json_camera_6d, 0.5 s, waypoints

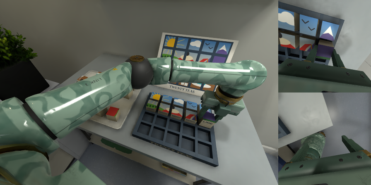R 366 283 239, 0 71 71, 87 35 -35, 110. L 282 103 440, -1 71 70, 94 25 -24, 45. Base. Head 30 45. Camera 449, 0 -71 -71
{"right": {"position": [0.366, 0.283, 0.239], "rotation": [0.501, -0.611, 0.613, 0.865, 0.354, -0.354], "gripper": 0.110}, "left": {"position": [0.282, 0.103, 0.440], "rotation": [0.344, -0.658, 0.669, 0.939, 0.247, -0.240], "gripper": 0.045}, "base": [0.000, 0.000, 0.000], "head": [0.525, 0.785]}

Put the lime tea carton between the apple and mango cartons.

{"right": {"position": [0.366, 0.283, 0.239], "rotation": [0.501, -0.612, 0.612, 0.866, 0.354, -0.354], "gripper": 0.110}, "left": {"position": [0.282, 0.117, 0.455], "rotation": [0.344, -0.660, 0.668, 0.939, 0.241, -0.246], "gripper": 0.055}, "base": [0.000, 0.000, 0.000], "head": [0.524, 0.785]}
